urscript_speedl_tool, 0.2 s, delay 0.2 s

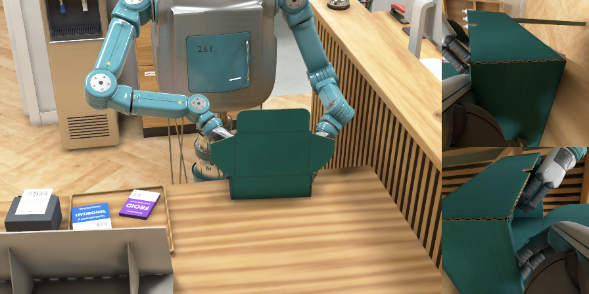R 29 1055 1585, 2 74 -67, 99 -9 -6, 33, tips 14 23 124, 21 71 125, 4 72 124. L 238 1083 1598, 4 72 -69, 99 4 10, 3, tips 11 -41 122, 20 -59 124, 4 -60 124. Base. Camera 1913, -1 52 85, 100 1 0

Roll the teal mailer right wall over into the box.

speedl(in_tool([0.010, -0.012, 0.011, 0.05, 0.00, -0.19]), a=5) # right
rq_move(252) # right
set_thumb([0.003, 0.018, -0.005]) # right
set_index([0.004, -0.019, -0.001]) # right
set_middle([0.000, -0.020, -0.001]) # right
speedl(in_tool([0.000, 0.000, 0.000, 0.00, 0.00, 0.00]), a=5) # left
rq_move(255) # left
set_thumb([0.000, 0.000, 0.000]) # left
set_index([0.000, 0.000, 0.000]) # left
set_middle([0.000, 0.000, 0.000]) # left
set_base([0.000, 0.000, 0.00])
